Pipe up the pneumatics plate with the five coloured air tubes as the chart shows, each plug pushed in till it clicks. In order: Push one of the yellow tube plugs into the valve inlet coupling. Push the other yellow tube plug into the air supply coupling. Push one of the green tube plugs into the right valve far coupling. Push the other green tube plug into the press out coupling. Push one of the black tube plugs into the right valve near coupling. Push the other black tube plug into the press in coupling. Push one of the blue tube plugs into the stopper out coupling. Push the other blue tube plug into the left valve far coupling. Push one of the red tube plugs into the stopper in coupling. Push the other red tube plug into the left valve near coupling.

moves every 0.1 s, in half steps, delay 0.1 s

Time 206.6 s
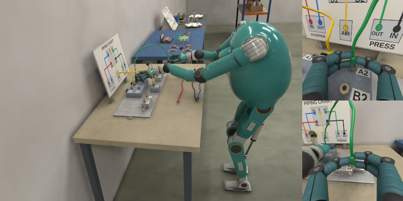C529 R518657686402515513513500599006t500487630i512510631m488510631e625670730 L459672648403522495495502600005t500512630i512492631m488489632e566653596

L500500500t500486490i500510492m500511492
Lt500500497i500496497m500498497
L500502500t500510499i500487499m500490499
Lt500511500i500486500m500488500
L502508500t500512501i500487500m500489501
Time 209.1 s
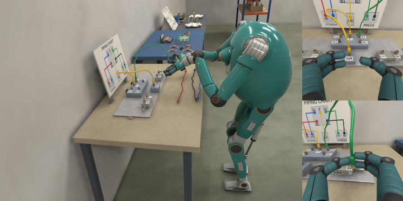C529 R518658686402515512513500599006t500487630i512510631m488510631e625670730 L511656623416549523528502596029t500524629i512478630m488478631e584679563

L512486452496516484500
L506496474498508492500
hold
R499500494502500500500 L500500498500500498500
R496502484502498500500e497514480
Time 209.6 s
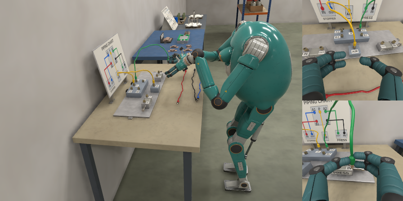C529 R518658686402515513513500599006t500487630i512510631m488510631e625670730 L514654614424557531538500592029t500524629i512478630m488478631e583677553

R493504469504496499500e494522466
R487508454506494499500
R478508441508492498500
R467510436507492496500
R445512447505492497500e448492463
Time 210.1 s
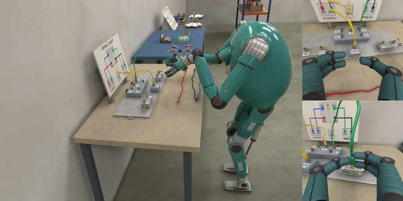C529 R514659674402516508507495600006t500487630i512510631m488510631e621674722 L514654614424558531538500592029t500524629i512478630m488478631e582677554

R427514461e445482467
R425512476t500518488i500486491m500483490e448480471
R438508488500498500500t500520486i500484490m500482489
R460506495t500521484i500482489m500480487
R481502498i500483489m500481488
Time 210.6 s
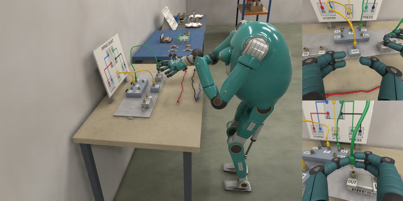C529 R497663666402517505504493600006t500487630i512510631m488510631e608670712 L514654614424558531538500592029t500524629i512478630m488478631e583677554

Rt500518488i500486491m500483490
Rt500517489i500487492m500484491
hold
hold
hold
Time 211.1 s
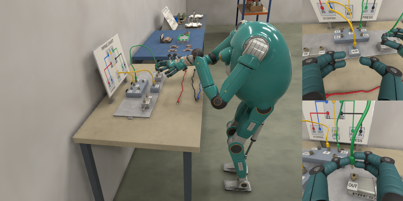C529 R495663665402517505504493600006t500487630i512510631m488510632e606670711 L514654614424558531538500592029t500524629i512478630m488478631e583677554

hold
R500504502
R501510504
R503518505
R505524505
R503524503
R500522502
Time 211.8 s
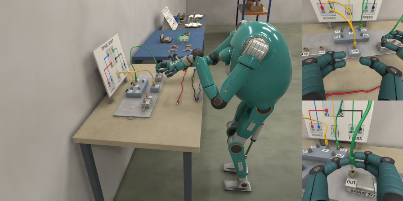C529 R496666666402517505504493600006t500487630i512510631m488510632e609671711 L514654614424558531538500592029t500524629i512478630m488478631e583677554

R500520500e504502501
R500520500
R500526500500500498500t500518488i500486491m500483490
R498534500t500520486i500484490m500482489e511516485
R498538500501500496500t500521484i500482489m500480487e514520480
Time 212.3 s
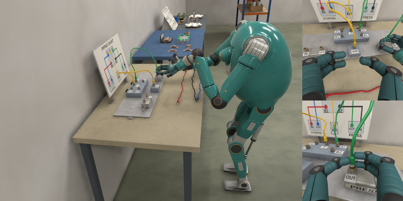C529 R496671667401516505504493600006t500487630i512510631m488510632e610673711 L514654614424557531538500592029t500524629i512478630m488478631e583676554

R498544500501500494500t500522483i500481488m500479486e514518480
R498542500499500494500
R498544500
R498546500500502492500
hold
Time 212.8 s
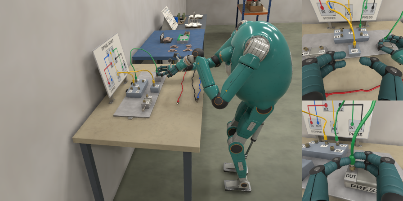C529 R496672667401516504503493600006t500488629i512510631m488510632e612675708 L515654614424558531538500592029t500524629i512478630m488478631e583676553

hold
hold
R500532500501502496500
R500520500
R502508500500500500500
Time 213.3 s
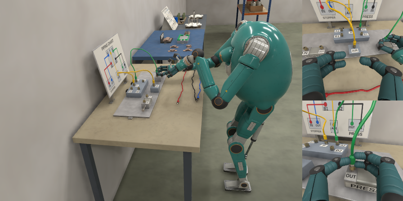C529 R496672667402517505504493600006t500488630i512510631m488510632e612675708 L514655614425558531538500592029t500524629i512478630m488478631e583677553

R502498500
R502496500
hold
Rt500521484i500482489m500480487
Ri500482488
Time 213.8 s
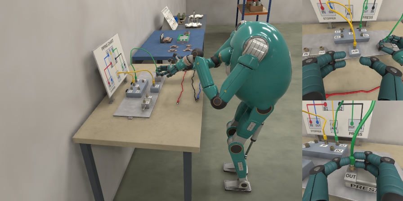C529 R496672667402517505504493600006t500487630i512510631m488510632e612675708 L514654614424557531538500592029t500524629i512478630m488478631e582677554

Rt500522483m500479486
Rt500515489i500488492m500486491 L505504497497504497500
Rt500502496i500501497m500500496 L512504491496508493500
Rt500491500i500511500m500511499 L522502481493514487500
R500500500t500489500i500513500m500512499 L533502472487522480500
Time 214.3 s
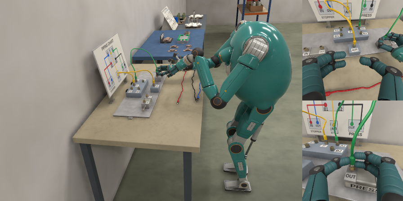C529 R496672667402517505504493600007t500487629i512511630m488511631e612675708 L516654613428561533542501591029t500524629i512478630m488478631e582676553

R502508500t500488501m500513500 L543504465482530473500e468464452
Rt500495500i500505500m500506500 L550508460479534470500e461446427
R500508500t500499500m500501500 L554508457474538469500e462432416
L556510456472540469500e468422415
R502502502 L556516456470538470500e477418417
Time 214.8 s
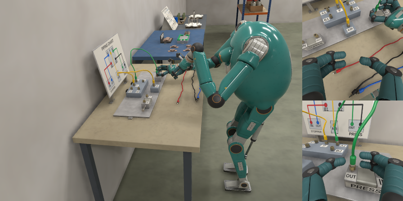C529 R496672667402517505504493600029t500476629i512522630m488523630e612675708 L530655603457582537568503573029t500524629i512478630m488478631e574665538

R508504500 L554524459467538471500e483414424
R520500499 L552526459466540475500e487410433
R533496499 L551530462466538477500e490414447
R550492503498500492500e522504526 L549538464463538480500e486420464
R562486510498498484500e520494541 L544542469463538484500e481428482
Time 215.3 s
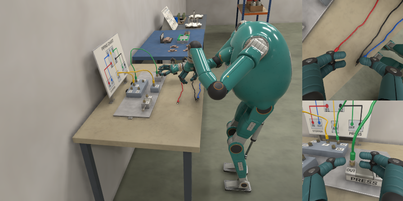C529 R502671667402518505504493600028t500477629i512522630m488522630e615676709 L545662591489598518590502543029t500524629i512478630m488478631e570641518

R570486521497496470500e514482554 L537550475464538486500e478446501
R575484530496492458500 L530550481465536490500e475462516
R573488539498488445500 L524548486468530493500e473476525
R570494545498486437500 L518542490472524494500e477486526
R570496545501484434500 L511530493483518496500e484492520
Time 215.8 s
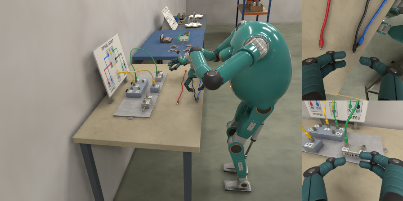C529 R522668674415553497494496600028t500477629i512522630m488522630e617670725 L555675585500599486599501510029t500524629i512478630m488478631e564628519

R570496545504480437500 L505518497491510498500e490494510
R570502545507478441500 L503510497496504499500e495498505
R568500548512474444500
R566502546515470447500e492426547
R566506544515466451500e499408558
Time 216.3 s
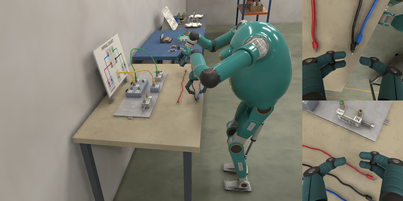C529 R543669687457590489470497595028t500477629i512522630m488522630e613654738 L556679584500598479600500503029t500524629i512478630m488478631e561626522

R566508546517464457500e506404554
R564510545518460463500e510416543
R560510539520456469500e511432530
R558514536518452473500e509440522
R550516532519450477500e507456515
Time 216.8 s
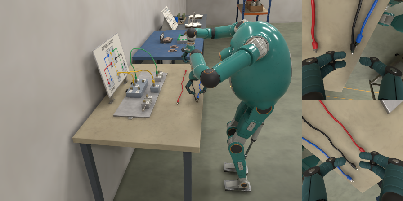C529 R561671698494600498435497576028t500477629i512522630m488522630e615631751 L556679584500598479600500503029t500524629i512478630m488478631e561626522

R545518527518448481500e504466509
R538518522518446488500e504468507
R533520519516448490500e503482505
R526516515515456493500
R519514510511464493500
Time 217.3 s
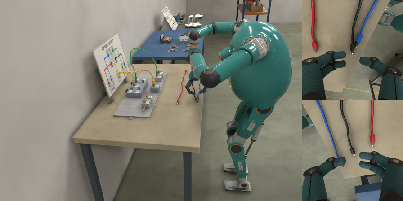C529 R573676706504599515406499535028t500477629i512522630m488522630e617621755 L556679584501598479600500503029t500524629i512478630m488478631e561626522

R512508506507476496500
R507504503503488497500
hold
hold
hold
L499508496502508500500e504488491
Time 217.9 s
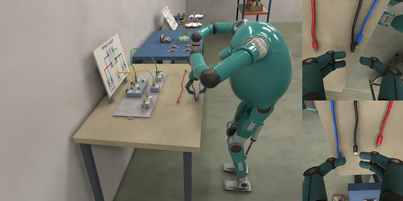C529 R575678707504598520402500520028t500477629i512522630m488522630e618621755 L556679584500598479600500503029t500524629i512478630m488478631e561626522

L499518494506518499500e510478479
L498528490512526497500e520484469
L495534487514530497500
L496534491510524498500
L499530494506516501500
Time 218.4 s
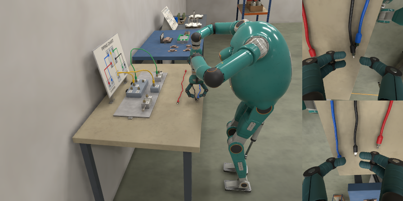C529 R575678707504598520402500521028t500477629i512522630m488522630e618621755 L555685582499599488599499483029t500524629i512478630m488478631e566624515

L500528498
R500502502 L500524500
R498514502 L496518501
R495528505 L492510502
R493538506 L484504504
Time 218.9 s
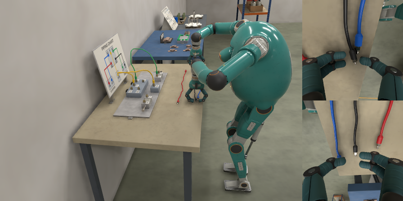C529 R575679707504598520402500521028t500477629i512522630m488522630e618622755 L555692581498599490598500478029t500524629i512478630m488478631e567626514

R493542506500498500500 L479502505
R497540503 L475500506i500498502
R498534500 L475500506
R498524500 L477500505498502500500i500497502
R500518500 L477502507494504501500i500497502
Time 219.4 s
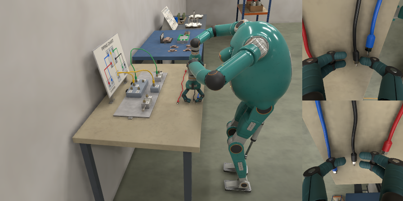C529 R574690708504598520402500520028t500477629i512522630m488522630e618627754 L549692583498599490598500478028t500524629i512480630m488478631e566627516

R502510500 L480502511488506503500
R502508500500500500500i500501502 L486502511484506504500i500496502
R502508500 L492506508488504503500i500496503
Ri500501503 L495508505494502501500
Rt500500501i500501504 L497508503i500494504
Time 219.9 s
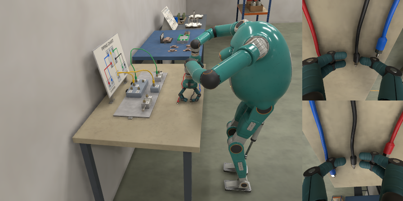C529 R573691708503598520402499520027t500477629i512521628m488522630e619628754 L545692585495598481596500474027t500524629i512480629m488478631e561628523

L498508502i500493505
Ri500502504 Li500492505
Ri500502504 Lt500499501i500491506
Ri500502505
Ri500503505 Li500490506
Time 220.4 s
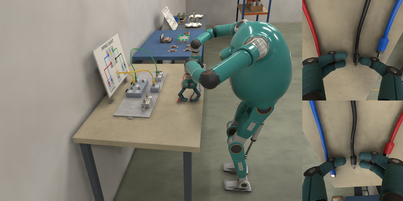C529 R573691708503598520402499520027t500477629i512521629m488522630e619628754 L544692585494598480596500473027t500523629i512481628m488478631e561628523

Rt500499501 Lt500500501i500489507
Ri500503505
R502508500 L500508502i500488507
R500506498i500504505 L507508503i500487507
R495504497t500504500i500498503m500496500 L511506504t500496500i500497505m500504500
R495504497t500505499i500496501 L511506504t500495500i500502502m500505500
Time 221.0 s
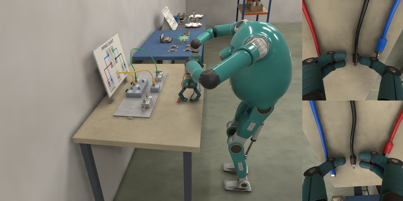C529 R573691708503598520402499520027t500477630i512520630m488522630e619628754 L545692585494598480596501474027t500523630i512478629m488478631e561628523

Rt500505500i500496501m500495501 Lt500495500i500504501m500505500
Rt500504500i500496501m500495501 Lt500496500i500505501m500505500
Ri500496501m500495500 Li500504501m500505500
Rt500503500i500496501m500495500 Lt500498500i500504501m500505500
Rt500503499i500496501m500494499 Lt500497500i500503502m500505500
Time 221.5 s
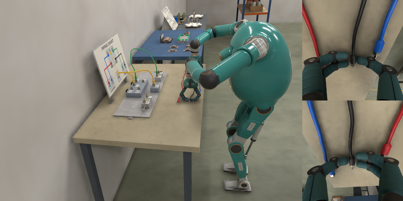C529 R573691708503598520402499520014t500483630i512514629m488515631e618628753 L546692586494598481596501474015t500516630i512483629m488485631e561629523

Rt500504500i500496501m500495500 Lt500497500i500503502m500505500
Rt500504500i500496501m500495500 Lt500502500i500503502m500505500
Rt500499500i500499501m500501500 Li500503502m500499500
Rt500507495i500495498m500493496 Li500504501
Rt500517488i500488493m500486491
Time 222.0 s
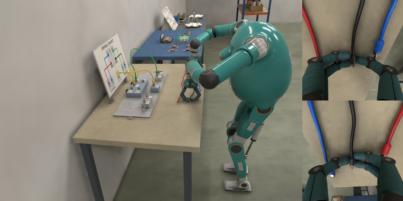C529 R572691708504598520402499520009t500485630i512510630m488511631e618628753 L546692586494598480596500474012t500517630i512488629m488488631e561628523

Rt500523483i500483489m500480487 Lt500498499i500499501m500501499
Rt500521485i500483490m500482488 L504506499t500490495i500504498m500508496
Lt500482489i500510495m500515492
Rm500481488 Lt500479485i500516491m500518489
Lt500481486
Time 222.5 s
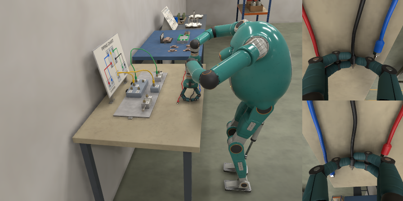C529 R572691708504598520402499520005t500488629i512510629m488510630e618628753 L546692586494598480596500474007t500513628i512489628m488490630e561629523

Lt500481487m500518489
Lt500480486i500516492
Lm500519489
hold
R502502500
R502498500 L502500500
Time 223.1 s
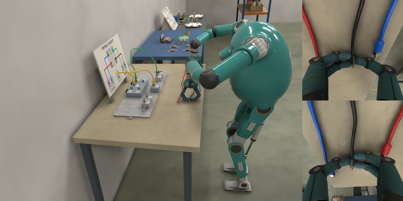C529 R572691708503598520402499520005t500488629i512510629m488510630e618628753 L546692586494598480596500473006t500513628i512489629m488490631e561629523

R502492500 L502494500
R500480500498502500500t500520486m500482489 L502482502502498500500t500479485i500517491m500519488
R498470500496504501500t500517489i500486492m500484491 L499470504504496499500t500482487i500515492m500517489
R496462499491508504500t500515490i500487493m500485492 L496462509510488500500t500484490i500513493m500515491
R493454497485514506500 L495454515516480500500i500513493
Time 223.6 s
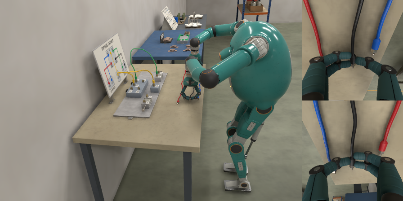C529 R573687708504598519402500521005t500488629i512510630m488510631e618626754 L546688586495598482597500475006t500513629i512489629m488490631e561627523

R489452498479522509500 L493450522524470499500
R487452497474526510500 L490452529533464499500
R485454497468530513500 L487454534537460500500
R483456498467532516500 L484456539539456501500
R481460496469530515500 L481460543538456506500
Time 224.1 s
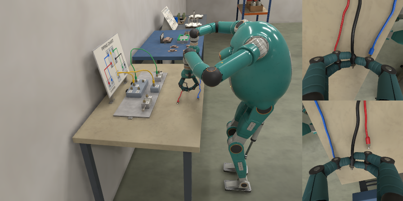C529 R569674707496600497409498542005t500487629i512509630m488510631e626619759 L543674594497600506600503505006t500513629i512489630m488490631e563623518

R475464498470530519500 L476466547539456508500e513500485
R470470497472532521500 L468472550538456512500
R469474497472532523500 L465476551537456516500
R467478497473532525500e543486509 L463480554535456519500
R465480498475530526500e536488506 L459482555534456521500
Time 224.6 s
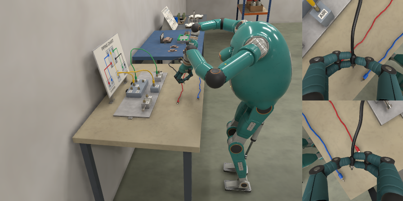C529 R561664705474593474427498568005t500487629i512509630m488510631e638615762 L535665607478591536588503547006t500513629i512489630m488490631e566624515

R460482497478530528500 L454484558531456526500t500483489i500514493m500516491
R458486497480532529500 L450488559529456528500t500481487i500516491m500517489
R454490498482532531500 L447492557528456531500t500479485i500517490m500519488
R454494498483532533500 L446496558524456531500t500478484i500518489m500520487
R454494496485530532500 L446496558520456534500
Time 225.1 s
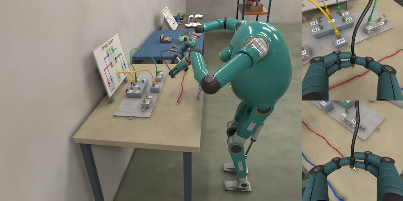C529 R549659704442576469451498587005t500487629i512509630m488510631e645615763 L521660623442570542561503579006t500513629i512490630m488490631e563638526

R454496496487530532500t500518488i500485491m500483490 L447496557517456537500e500582609
R452500495489532533500t500516489i500487492m500485491 L449498557511454539500e521596627
R452500495492532535500t500517489i500486492m500484491 L449502557507454537500e535590634
R454498496494532536500t500519486i500484490m500482489 L446504551504458536500e539566624
R456502498496532538500t500521485i500483489m500481488 L442508544502462534500e536546613
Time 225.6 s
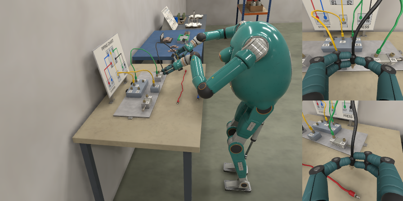C529 R535658703415550483480498598005t500487629i512509630m488510631e643638758 L506659638410539518522505597006t500513629i512489630m488490631e564660557

R458502495498532535500t500522483i500482488m500480487 L432510534500470529500e535530597
R462502494499528531500 L421512524501480520500e521508575
R468502495500524527500 L412514512498488511500e499486549
R477502497501518520500 L410514502499494504500e492482537
R485500497501510512500t500519486i500484490m500482489 L418514498e490482527
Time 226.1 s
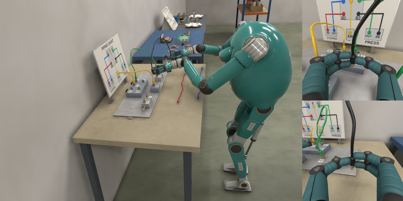C529 R524658703403522507508500600005t500488629i512509630m488510631e639667739 L486661646402518495496506600006t500513629i512489630m488490631e570665581

R494500499501504506500t500516489i500487492m500485491 L436512498
R498500500501502504500 L458506495
L477504497t500480485i500517490
L489504498t500481487i500516491m500518489
Lt500484490i500513493m500516491
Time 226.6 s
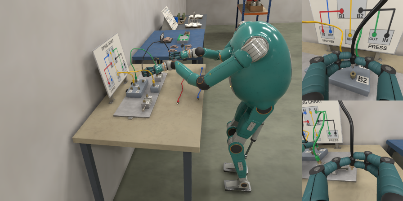C529 R522658703402515513513500599005t500487629i512509630m488510631e639672734 L471663645402518494495506600006t500513629i512489630m488490631e567661586

hold
Lt500484489
hold
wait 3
L500506500
L500512500500500502500e512510506
